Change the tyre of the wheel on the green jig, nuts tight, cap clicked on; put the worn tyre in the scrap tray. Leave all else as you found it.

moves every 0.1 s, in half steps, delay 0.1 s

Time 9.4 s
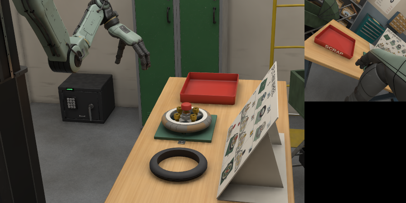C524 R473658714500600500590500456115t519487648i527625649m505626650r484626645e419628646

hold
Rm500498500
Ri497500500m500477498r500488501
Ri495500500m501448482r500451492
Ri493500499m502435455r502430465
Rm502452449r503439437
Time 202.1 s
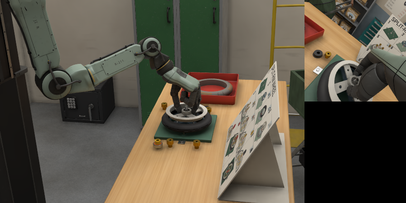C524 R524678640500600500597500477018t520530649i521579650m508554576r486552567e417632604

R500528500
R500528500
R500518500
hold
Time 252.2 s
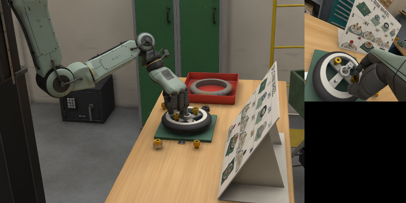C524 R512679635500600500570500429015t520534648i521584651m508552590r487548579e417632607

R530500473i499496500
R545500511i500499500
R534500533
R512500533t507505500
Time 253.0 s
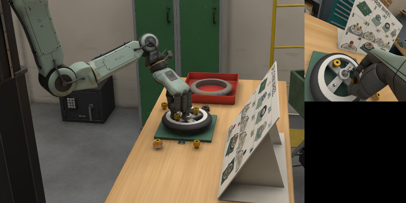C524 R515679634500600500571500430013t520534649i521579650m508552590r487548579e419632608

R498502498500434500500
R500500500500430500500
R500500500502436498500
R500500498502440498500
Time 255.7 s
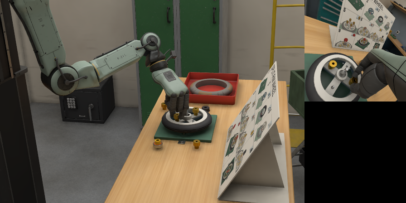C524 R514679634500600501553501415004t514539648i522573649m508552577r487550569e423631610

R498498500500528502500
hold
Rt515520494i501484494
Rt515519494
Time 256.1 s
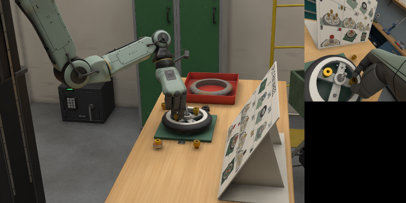C524 R515679634500600500527500404005t512539648i523573650m508554576r487552568e430629615

Rt507509498i500493498
Rt499500500i501500500
Ri500501500
Rt500499500i500501500
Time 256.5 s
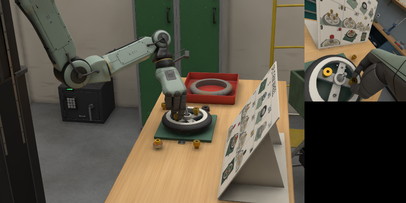C524 R514679634500600500527500404006t512538648i523573650m508554576r487552568e430629615

Ri500501500
Rt501499500i500501500
Rt501494500i499505500m500500501r500499501
Rt504493500i497508500m500499506r500498505
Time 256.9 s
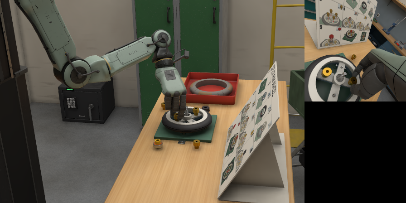C524 R514679634500600500527500404009t512537648i523576650m508554576r487552568e430629615

Rt505494500m500498509r500499506
Rt505497500i498503500m500498509r500499506
Rm500500508r500499506
Rt502500501i500499500r500498505
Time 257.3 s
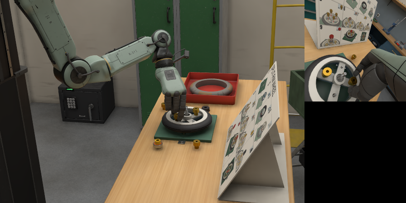C524 R514679634500600500527500404018t517530648i520583650m508552585r487550574e430629615

R500486500m500500503r500499504
R500464500m500500502
R499446504500490500500t501500500
R498434510500476500500
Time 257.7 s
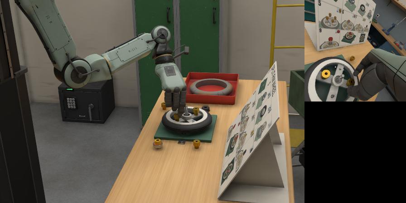C524 R514674634500600500528500404018t519530649i520583650m508552589r487549579e430629615

R495442524500460500500
R490464541500446500500
R488486553500440500500
R487500559500438500500
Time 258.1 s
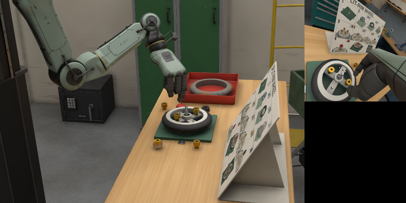C524 R513664641500600500558500418018t519530649i520583650m508552590r487549579e426630614

R486512562500438500500
R488520565500438498500
R488528565502438498500
R485532566502438500500
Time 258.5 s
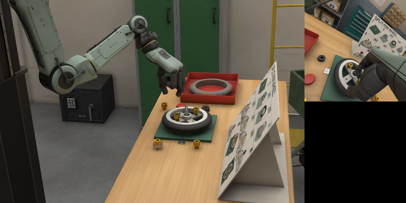C524 R510666655500600499589500454018t519530649i520583650m508552590r487549579e419631611

R485536566502438500500
R486540564502438500500
R487542559504438501500
R487542557504436501500
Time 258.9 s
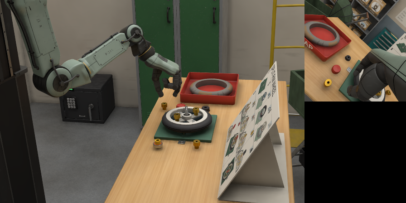C524 R507674669500600499600500499018t519530649i520583650m508552590r487549579e415632608

R489538545502442498500
R494532531502452498500
R497522518504468501500
R499510506504486501500
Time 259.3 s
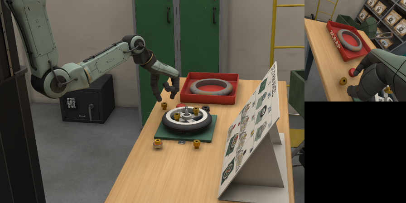C524 R505681678500600499592500538018t519530649i520583650m508552590r487549579e414633606

hold
R500500498500500500500
R500500500
hold
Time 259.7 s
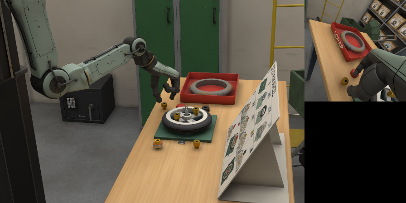C524 R505682678500600500591500541018t519530649i520583650m508552590r487549579e414633606

R497512507
R490530519
R490536519
R496530511
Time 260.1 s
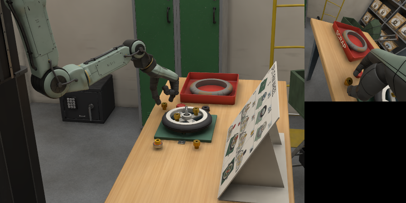C524 R504686680500600500591500541018t519530649i520583650m508552590r487549579e414633606

R499520504
hold
hold
hold
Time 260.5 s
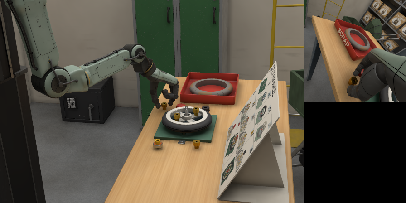C524 R504690681500600500591500541018t519530649i520583650m508552590r487549579e414633607

R498500500t500501500
Rt500504500i500496500
Rt500505500i500495500
Rt500505500i500495500
Rt500505500i500495500
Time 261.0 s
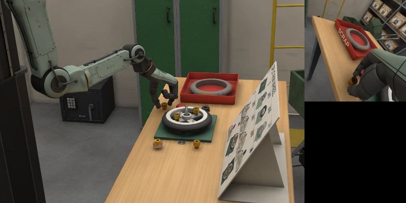C524 R503690681500600500591500541014t520533649i520580650m508552590r487549579e414633607

Rt500504500i501495500
Rt500504500i501495500
Rt500501500i500499500
Rt501506498i501494498m500500499r500500499
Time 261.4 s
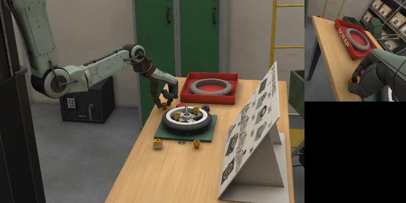C524 R503690681500600500591500541007t520537649i521575650m508552590r487549579e414633607

Rt501512496i501489496m500499496r500500496
Rt501516495i502485495
R503482496500494500500m500500496r500500496
R506456491500484500500m500500496r500500497
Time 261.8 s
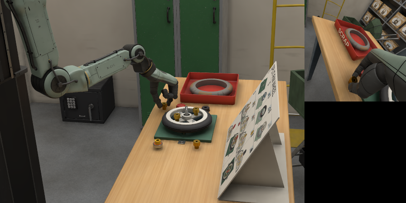C524 R503690681500600500591500541005t520539648i521574650m508552587r487549576e414633607

R510442480500472500500t502514496m500500496r500500497
R517442463500462500500m500500496r500501497
R523444454500458502500
R526446448500454502500m500500496r500501497
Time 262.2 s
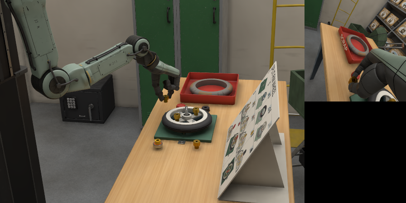C524 R506679677501600500581500558005t519539648i521574650m508552582r487549572e414633605

R529450443500452500500
R532454437500450500500m500500497r500501497
R535456433500446502500m500501498
R536460430500442502500
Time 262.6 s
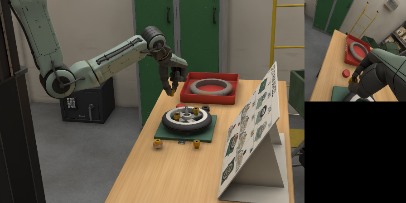C524 R512668664501600500555499583005t519539648i521574650m508552578r487550569e421632605

R536472430500440502500
R530492439498442502500m500501499r500501499
R517528463498460502500
R507556485498478502500
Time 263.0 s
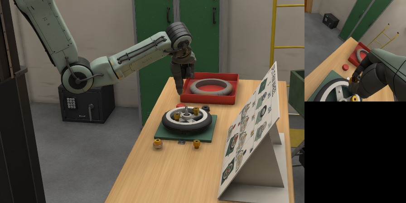C524 R519662650501600501514499599006t519539648i521574650m508553577r487551568e438628604

R501560496
R500548500
R498526500500500500500
R498508500
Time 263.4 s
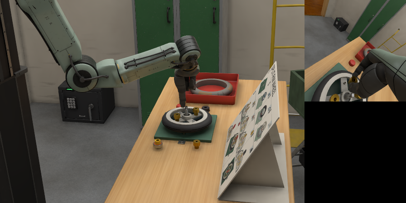C524 R520673648500600500504500600006t519539648i521574650m508554576r487552567e440627604

hold
hold
R492506500
R484516499
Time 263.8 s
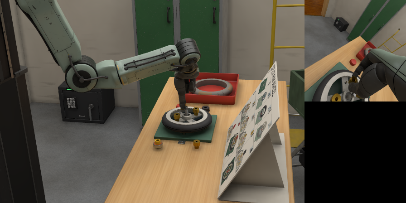C524 R520675648500600500504500600006t519539648i521574650m508554576r487552567e439627604

R488520500
R496516501500506500500
R500510500500530500500
R500504500500556500500t503515496
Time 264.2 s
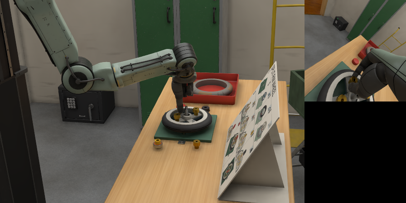C524 R518679648500600500509500600006t519539648i521574650m508554576r487552567e437628604

R498500500500568500500
R498500500500568498500
R500502500498568498500
R500502500498566500500
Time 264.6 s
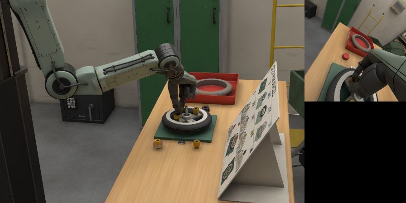C524 R518679648500600500555500583006t520539648i521574650m508554576r487552567e423632602

R500500500500564500500
R500502502500560498500
R500500502500544498500
R500500500500520498500
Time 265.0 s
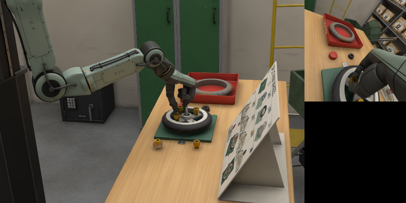C524 R518679648500600500586500550006t519539648i521574650m508554576r487552567e414633601

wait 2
Rt502511497i501490497
Rt501504499i501497499
Rt500499500i500501500
hold
Rt500499500i500501500
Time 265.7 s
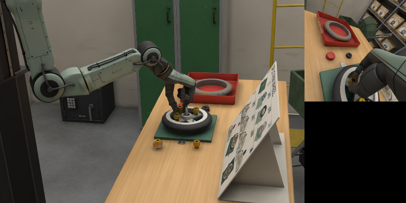C524 R518679648500600500589499546008t519537649i521575650m508554576r487552567e412633601

Rt500499500
Rt500497500i499503500
hold
Rm500500501r500500501
Rt500498500m500501504r500498505
Rm500500506r500497508
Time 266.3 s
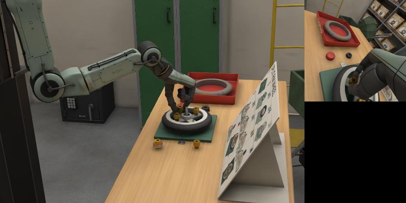C524 R518679648500600500589499546013t519534649i520578650m508554577r487552568e412633601

R500500500500492502500m499499509r500497508
R498500502500484502500r500499507
R494496511500486500500m499501504
R486492518i500501500m500500503r500500503
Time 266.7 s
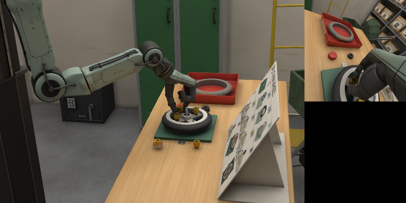C524 R517679648500600500585500552014t519533649i520579650m508553586r487548577e413633601

R480494508
R480498490m500499503
R498500469
R522500459i500499500
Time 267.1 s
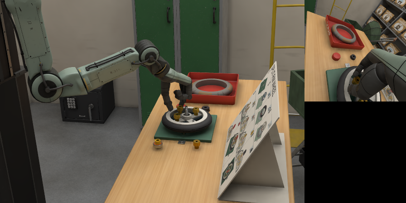C524 R514678649500600500584500554014t519533649i521580650m508552588r487548579e411633601

R541502479m500500501
R543502510
R517500538
R483500546
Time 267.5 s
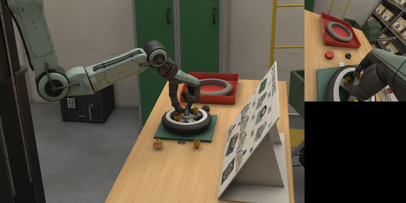C524 R521678647500600500584500554015t519532649i521580650m508552589r487548579e416633602

R459498521t504503500
R455498489t507508499
R483500462t503504500
R519502455t500501500
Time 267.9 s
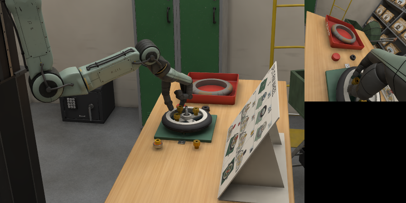C524 R514678649500600500584500554014t520533649i521580650m508552590r487548579e411633601

R541502479
R542502512
R517500538
R481500545
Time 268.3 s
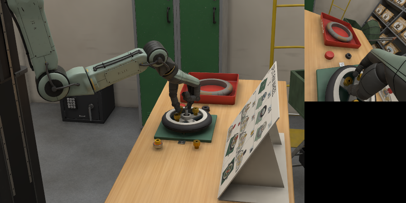C524 R521678647500600500584500554015t519532649i521579650m508552590r487548579e416633602

R457498520
R457498490t507507499
R485500462t503503499
R519502455t501501500
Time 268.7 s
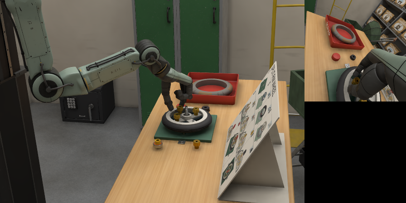C524 R514678649500600500584500554014t520533649i521580650m508552590r487548579e411633601

R541502479t499499500
R542502512
R517500538
R481500543
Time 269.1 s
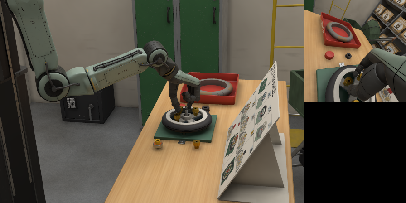C524 R521678647500600500584500554015t519532649i521579650m508552590r487548579e416633602

R457498520t504504500
R457498490t506507500
R485500462
R519502455t500501500
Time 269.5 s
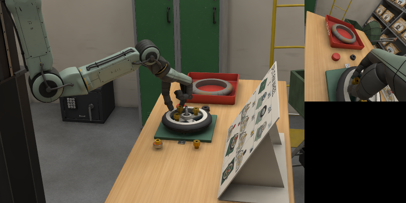C524 R514678649500600500584500554014t520533649i521580650m508552590r487548579e411633601

R541502479
R542502512t499499500
R515498538
R481498545
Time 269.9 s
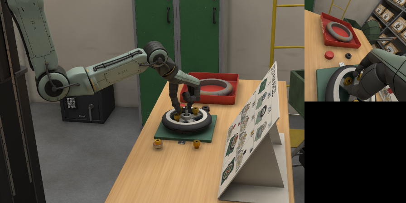C524 R521678647500600500584500554015t519532649i521579650m508552590r487548579e416633602

R459500521
R457500490t507507499
R485500462t503504499
R517500454t501501500
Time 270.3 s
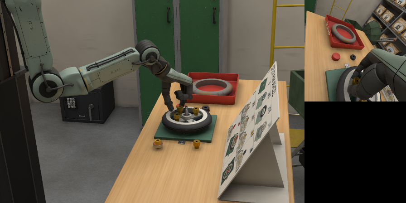C524 R514678649500600500584500554014t520533649i521580650m508552590r487548579e411633601

R541502479t499500500
R542502512
R515498538
R481498545
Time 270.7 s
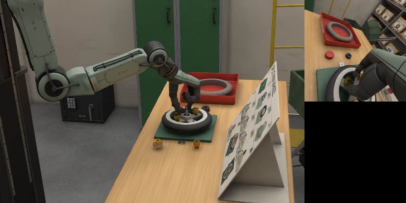C524 R521678647500600500584500554015t519532649i521579650m508552590r487548579e416633602

R459498521
R457500490t507507500
R485502462t503503500
R519500455t501500500
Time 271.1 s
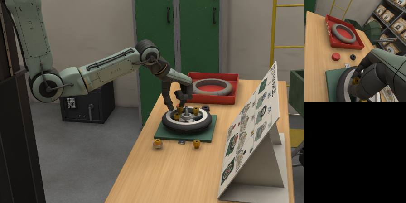C524 R514678649500600500584500554014t520533649i521580650m508552590r487548579e411633601

R541500479t499499500
R542502512
R515500538t499500500
R481500545
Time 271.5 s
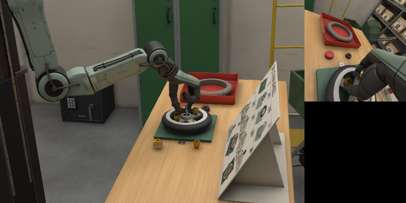C524 R521678647500600500584500554015t519532649i521579650m508552590r487548579e416633602

R459498521
R457498490t506507499
R485500462
R517502454t501501500
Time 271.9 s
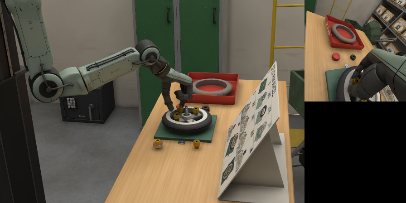C524 R514678649500600500584500554014t520533649i521580650m508552590r487548579e411633601

R541502479
R542502512t499499500
R517498538
R481500543
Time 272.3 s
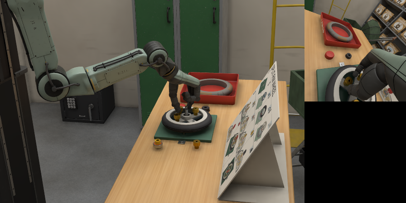C524 R521678647500600500584500554015t519532649i521579650m508552590r487548579e416633602

R459498521t504504500
R457498490t507507500
R483500462t503504500
R517502454t500501500
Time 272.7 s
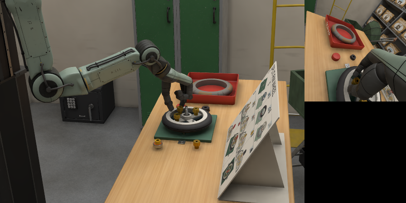C524 R514678649500600500584500554014t520533649i521580650m508552590r487548579e412633601

R541502479
R542502512t499499500
R517500538
R481500545
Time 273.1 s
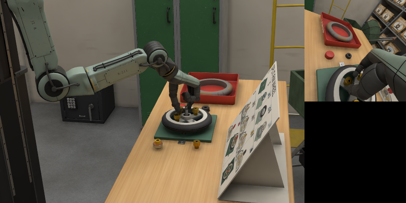C524 R521678647500600500584500554015t519532649i521579650m508552590r487548579e416633602

R459498521
R454498493t507507499
R470500484t502503500
hold
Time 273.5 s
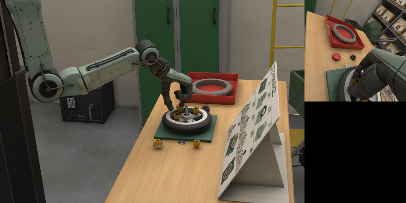C524 R513678650500600500584500554014t520533649i521579650m508552590r487548579e411633601

Rt499500500
hold
R503500496
R512500478
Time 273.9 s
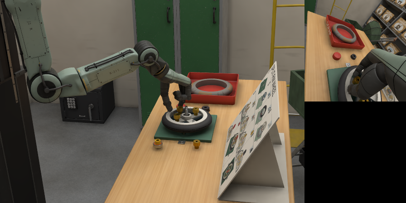C524 R513678649500600500584500554013t520533649i521579650m508552590r487548579e410633600

R526500462i499500500
R541502479
R543502510i499496499
R515498538i500498500
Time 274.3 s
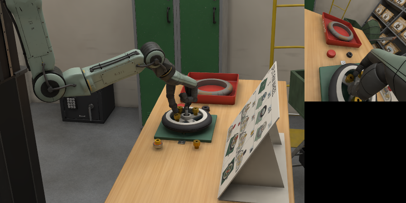C524 R520678645500600500584500554014t519533649i520580650m508552590r487548579e414633601

R481498545i500499500
R459498521t504503500
R457498490t507507500
R483502462
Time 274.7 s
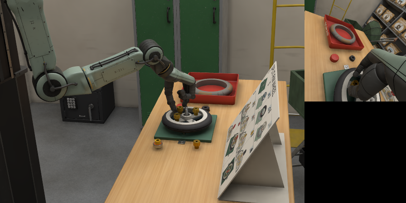C524 R516678651500600500584500554015t519532649i520579650m508552590r487548579e414633602

R517502454t500501500
R541502479
R542502512t499499500i500495499
R515500540i500499500
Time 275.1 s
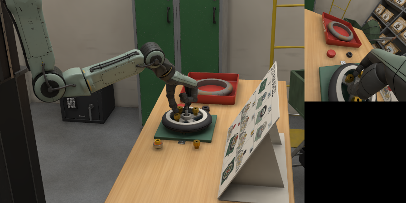C524 R520678645500600500584500554013t520534649i520580650m508552590r487548579e414633601

R481498545
R459498521
R457498490t506507499
R485502462
